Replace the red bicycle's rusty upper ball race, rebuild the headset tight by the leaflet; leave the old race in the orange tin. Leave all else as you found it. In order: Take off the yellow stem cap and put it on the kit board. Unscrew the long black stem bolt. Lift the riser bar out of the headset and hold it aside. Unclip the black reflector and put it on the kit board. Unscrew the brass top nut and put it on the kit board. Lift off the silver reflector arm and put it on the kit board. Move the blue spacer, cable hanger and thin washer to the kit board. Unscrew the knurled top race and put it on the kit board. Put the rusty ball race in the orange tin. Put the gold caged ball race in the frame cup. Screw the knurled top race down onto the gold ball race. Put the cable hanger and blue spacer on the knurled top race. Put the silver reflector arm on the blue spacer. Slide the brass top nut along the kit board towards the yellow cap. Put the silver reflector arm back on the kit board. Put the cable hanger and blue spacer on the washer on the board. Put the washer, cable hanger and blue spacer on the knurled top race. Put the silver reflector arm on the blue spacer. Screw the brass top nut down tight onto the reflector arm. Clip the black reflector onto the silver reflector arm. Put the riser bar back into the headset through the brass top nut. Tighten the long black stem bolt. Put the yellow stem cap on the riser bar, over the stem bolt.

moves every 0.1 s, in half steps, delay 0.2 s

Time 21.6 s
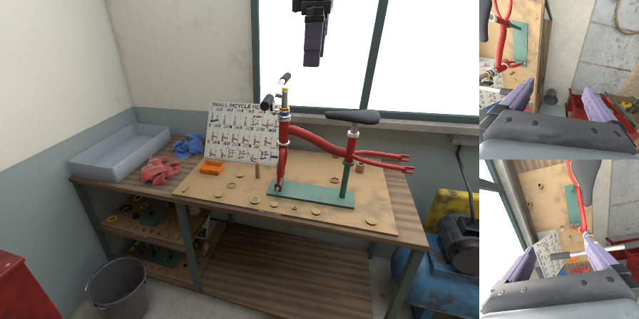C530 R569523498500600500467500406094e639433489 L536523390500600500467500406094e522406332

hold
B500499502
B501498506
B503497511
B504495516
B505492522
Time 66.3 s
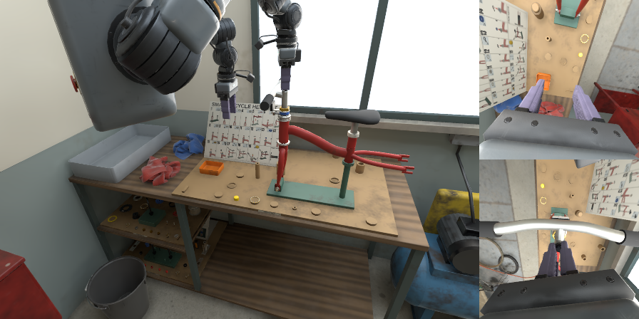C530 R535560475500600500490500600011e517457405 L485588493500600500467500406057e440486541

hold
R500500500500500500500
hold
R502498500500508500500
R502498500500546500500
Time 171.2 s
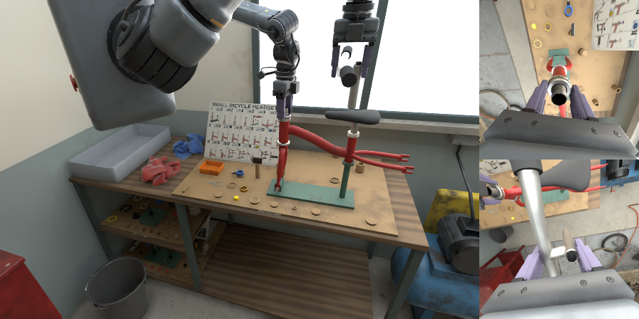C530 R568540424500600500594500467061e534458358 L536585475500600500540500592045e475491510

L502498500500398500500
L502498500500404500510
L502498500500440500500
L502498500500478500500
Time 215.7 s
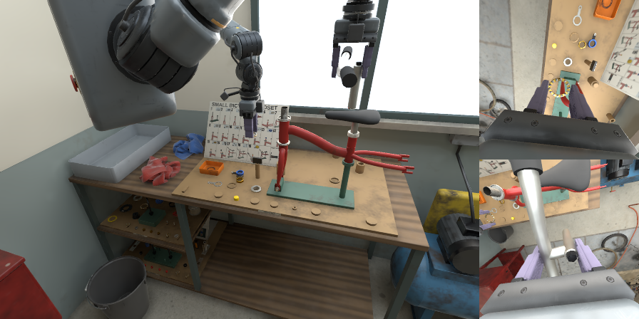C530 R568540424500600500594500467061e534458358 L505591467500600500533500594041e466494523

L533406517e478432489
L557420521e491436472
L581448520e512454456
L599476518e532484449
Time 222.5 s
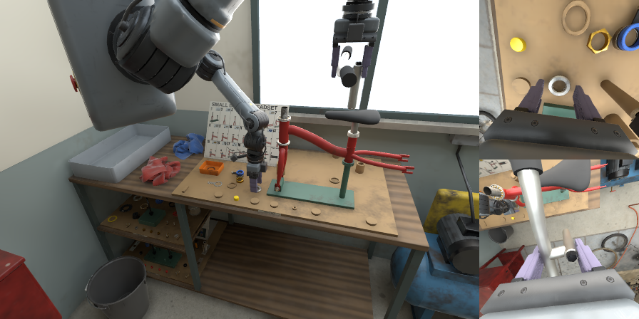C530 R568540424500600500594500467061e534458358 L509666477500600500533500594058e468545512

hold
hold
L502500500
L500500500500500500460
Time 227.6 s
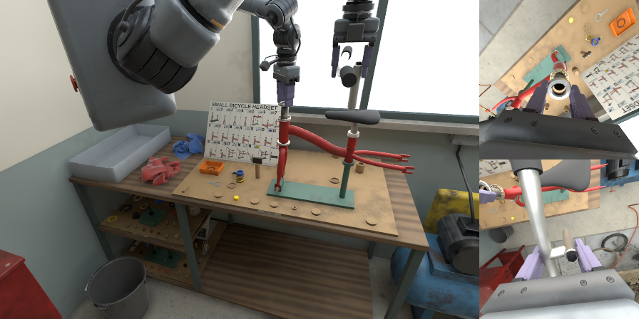C530 R568540424500600500594500467061e534458358 L536574475500600500465500594044e473483509

L500512500
L502510500
L502510500
L500510500
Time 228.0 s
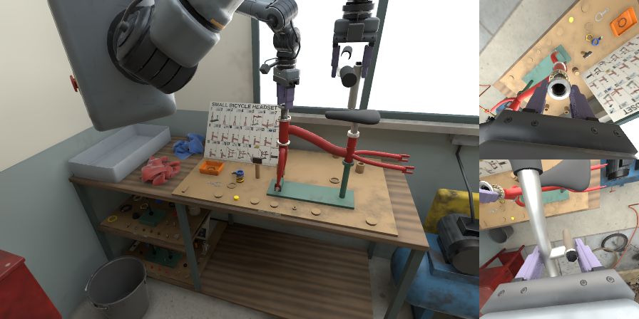C530 R568540424500600500594500467061e534458358 L536577475500600500465500594044e473485509

L500510500
L500510500
L502512500
L502512500
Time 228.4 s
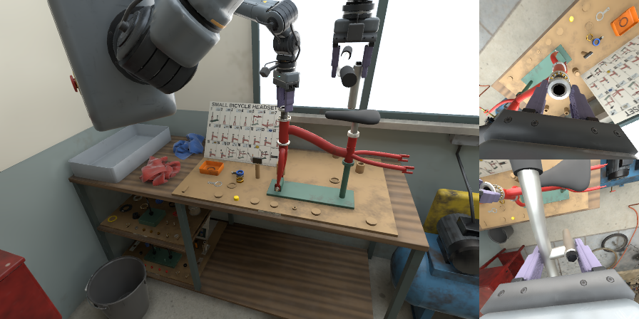C530 R568540424500600500594500467061e534458358 L536579475500600500465500594044e474486509

L500510500
L500510500
L500510500
L502510500
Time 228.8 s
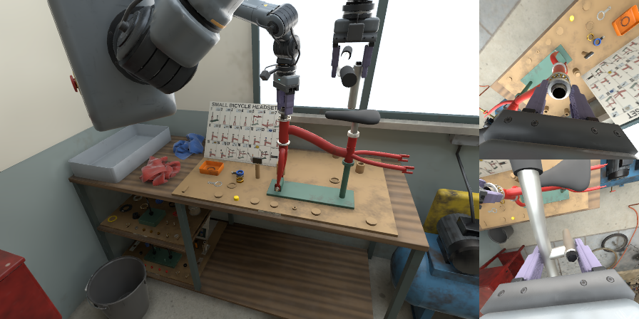C530 R568540424500600500594500467061e534458358 L536582475500600500465500594044e474488509

L502510500
L500510500
hold
hold
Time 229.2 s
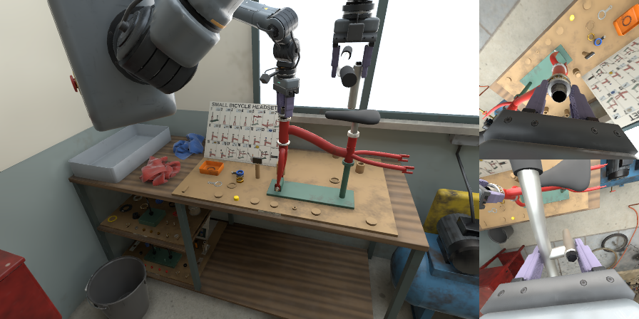C530 R568540424500600500594500467061e534458358 L536584475500600500465500594044e475490509

L502502502500516500500e500490494
L502502502500536500500
L502502502500564500500
L502502502500590500500
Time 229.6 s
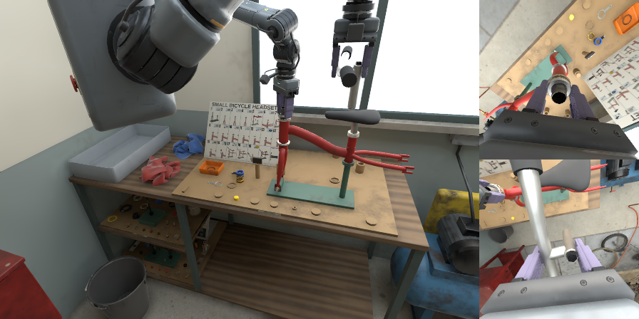C530 R568540424500600500594500467061e534458358 L536584475500600500473500596044e475488508

L502504502500602500500e501472482
L502504502500604500500
L502504502500604500500
L502504502500604500500e499474478
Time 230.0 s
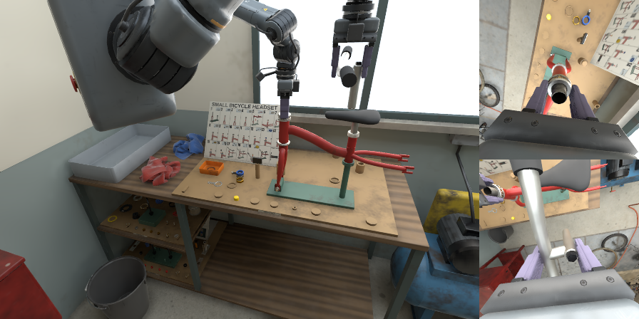C530 R568540424500600500594500467061e534458358 L536584475500600500538500593044e475482505

L502504502500604500500
L502504502500604500500e498488490
L502504504500604498500e500502502
L502504504500604498500e502502500
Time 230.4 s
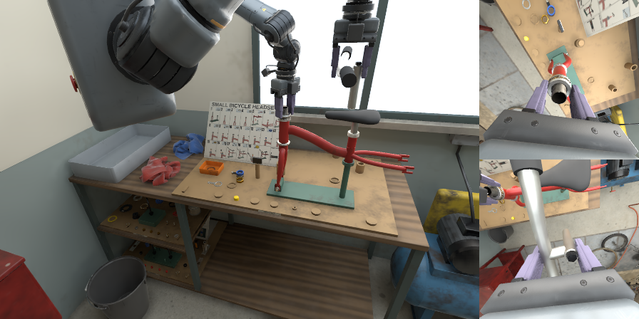C530 R568541424500600500594500467061e534458358 L536584475500600500592500539044e474478501

L502504504500606498500e502500498
L504504504500604498500e502504502
L504504502500604498500e500502500
L504504502500604498500e500500500
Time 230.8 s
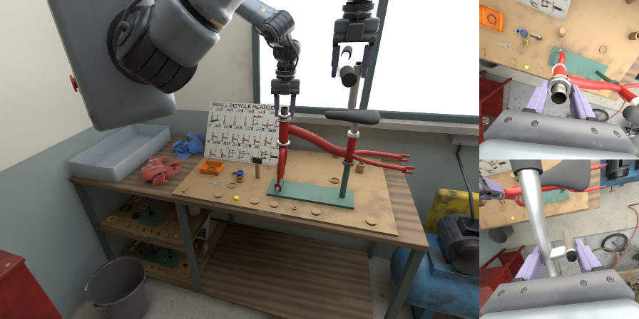C530 R568540424500600500594500467061e534458358 L536584475499600500593500462044e474478501

L504504502500604498500e500504504
L504504502500604498500e500506506
L504504502500604498500e500502502
L504504502500606498500e500502502
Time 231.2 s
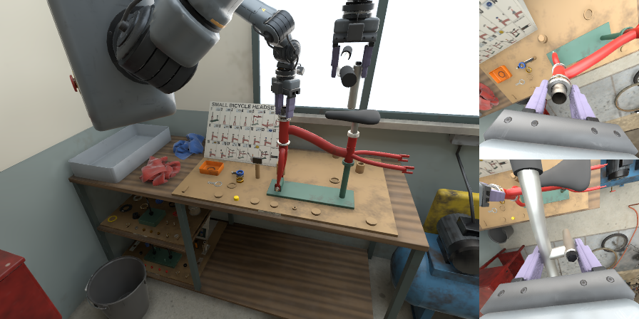C530 R568540424500600500594500467061e534458358 L535584475499600500540500408044e474478501

L504504502498606498500e500504504
L504504502498604500500e500504504
L504504502500604500500e502504502
L504504500500604500500e500502502
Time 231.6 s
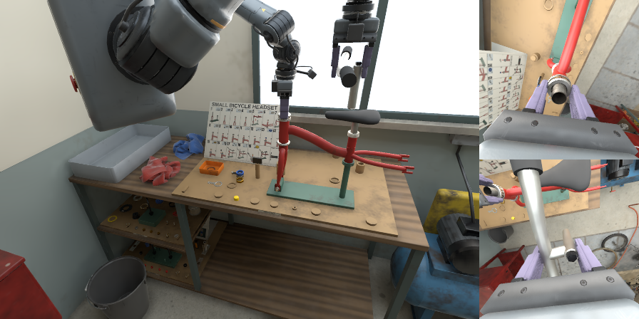C530 R568541424500600500594500467061e534458358 L536584475500600500463500407044e474478501

L504504500498604500500e500502500
L504504500498604500500e500502500
L504504500500604500500e500502500
L504504500500598500510
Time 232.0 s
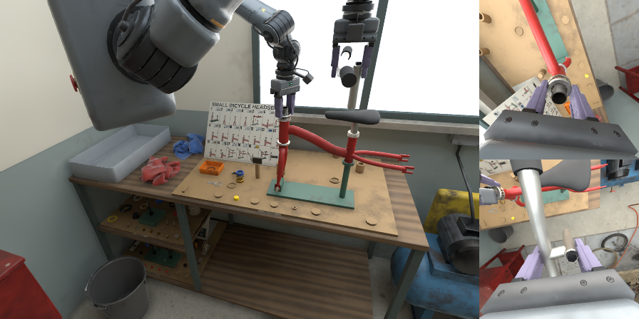C530 R568541424500600500594500467061e534458358 L536584475500600500408500460044e474477501

L502504500500562500500e500496496
L502504500500522500500
hold
hold
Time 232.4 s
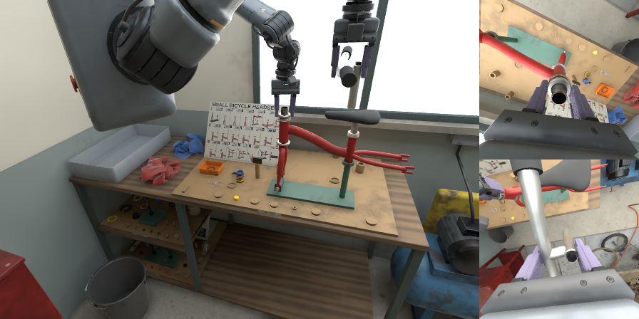C530 R568540424500600500594499467061e534458358 L536585476500600500401500515047e474477501

hold
L502498500500494500500
L502500500500456500500
L500500500500416500500
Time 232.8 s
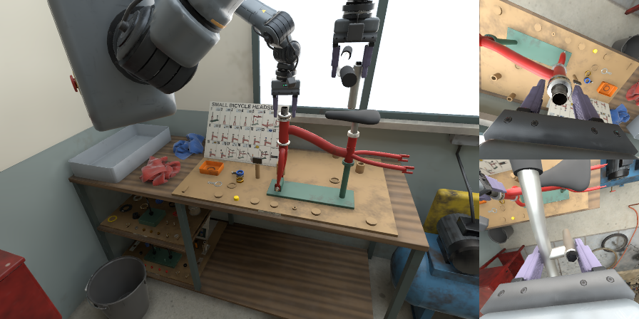C530 R568540424500600500594500467061e534458358 L536585476500600500401500515054e475477501

L500500502500396500500
L502500502500394500500
L500500500500394500500
L500500500500394500500
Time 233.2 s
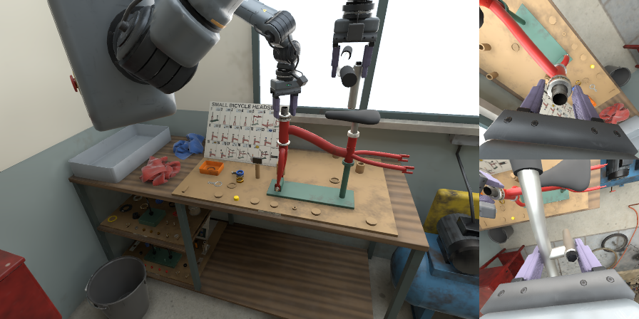C530 R568540424500600500594500467061e534458358 L536585476500600500411500454054e475483505

L502500500500396500500
L502500500502394500500
L500500498502394500500
L500500500500394500500e500510506
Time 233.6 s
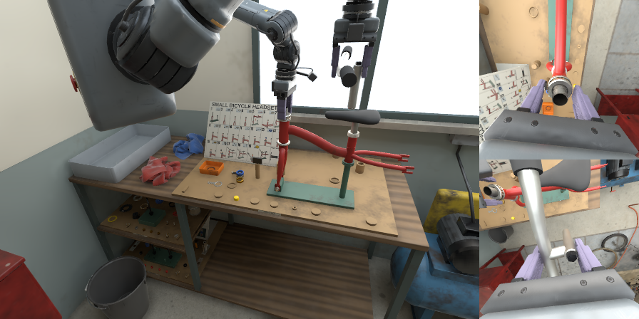C530 R568540424500600500594500467061e534458358 L536585476500600500471500404054e475490509

L500500502500394500500e500502502
L502500500500396500500e500500500
L502500498500394500500e500502500
L500500500500394500500e500496498
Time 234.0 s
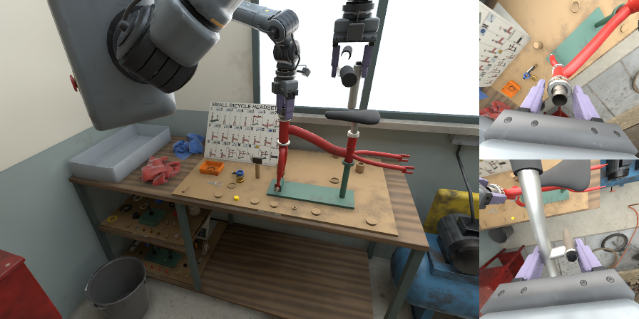C530 R568540424500600500594500467061e534458358 L536585476500600500549500413054e475492510

L500500500500394500500
L500500500500394500500e500500500
L500500500500394500500e500496498
L500498500500394500500e500496498
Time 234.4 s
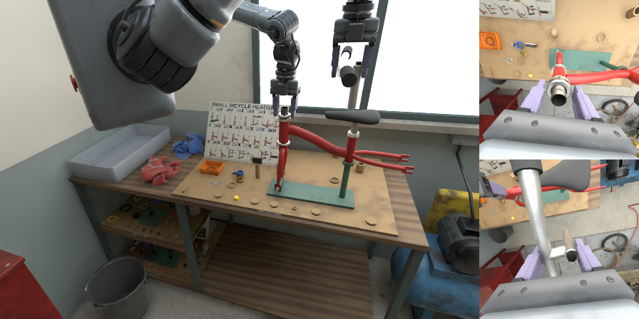C530 R568540424500600500594500467061e534458358 L536585475500600500597500475054e475492510

L500500500500394500500e500496498
L502500500500394500500e500500500
L502500500500394500500e502502498
L500500500500394500500e500504502
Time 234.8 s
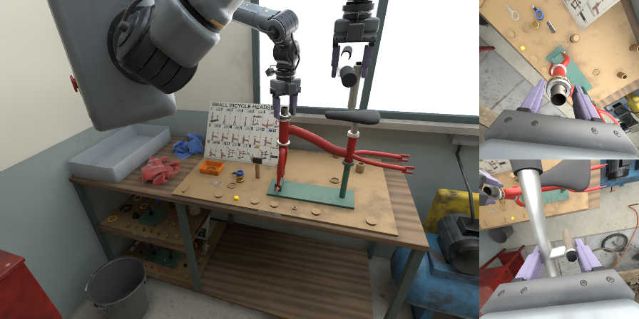C530 R568540424500600500594500467061e534458358 L536585476500600500585500553054e475491510

L500500500500394500500e500498498
L500500500500394500500
L502498500500396500500e500518508
L502500502500402500500e500502502
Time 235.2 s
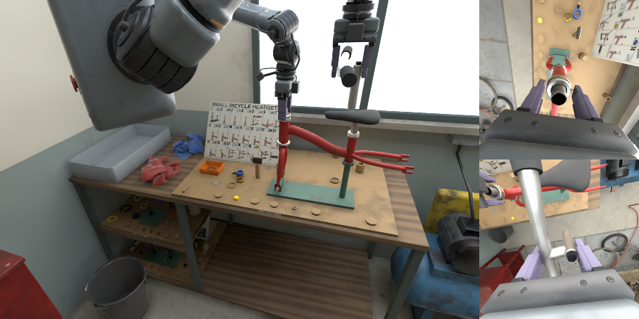C530 R568541424500600500594500467061e533458358 L536585476500600500521500598054e475492510

L500500500500438500500
hold
L500500500
L502500500500500500460
